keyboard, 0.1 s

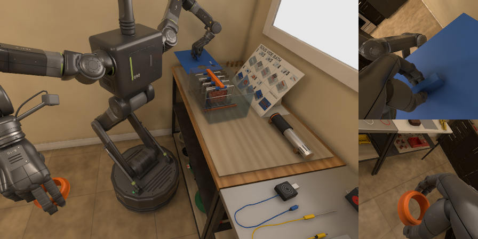R -277 423 223, 0 100 0, 66 0 -75, 67, tips 15 6 124, 24 88 125, 6 88 126, -10 43 56, -22 42 51. L 143 564 1322, 0 100 0, 96 0 27, 11, tips 15 -34 124, 23 -59 126, 7 -59 126, -10 -41 56, -21 -40 51. Base. Camera 719, 2 66 75, 100 -4 0

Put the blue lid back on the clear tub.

R> x15 L> d1 r13 w1 x11
